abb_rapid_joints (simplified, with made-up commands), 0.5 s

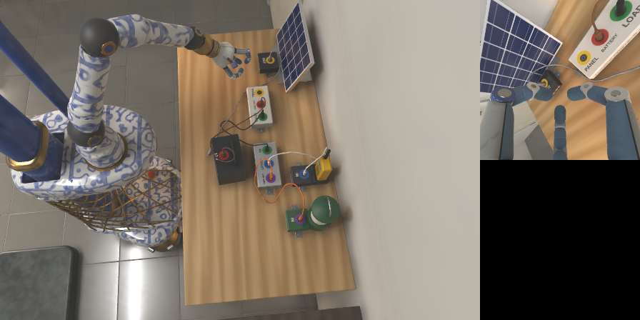R joints -33 25 1 108 111 -21 91, 590 262 941, 67 6 -74, -74 -5 -67, 25, tips 0 -21 132, 18 10 133, -17 10 133. Torso joints 476. Base. Camera 519 -564 2034, 2 38 -93, 100 -10 -2
MoveAbsJ [-33.4,25.5,1.0,108.2,110.9,-20.7,90.9], v10, fine, tool0;
g_MoveTo 24.9;
Set_thumb [0.0,-20.6,132.5];
Set_index [18.0,10.0,132.5];
Set_middle [-17.4,10.3,132.8];
Set_torso [475.7];
Set_base [0.0,0.0,0.0];

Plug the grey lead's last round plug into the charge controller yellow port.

MoveAbsJ [-30.9,23.5,12.1,105.4,131.8,-54.4,54.3], v200, fine, tool0;
g_MoveTo 24.7;
Set_thumb [0.0,-20.7,132.5];
Set_index [18.1,9.9,132.4];
Set_middle [-16.9,9.8,132.1];
Set_base [0.0,0.1,0.0];
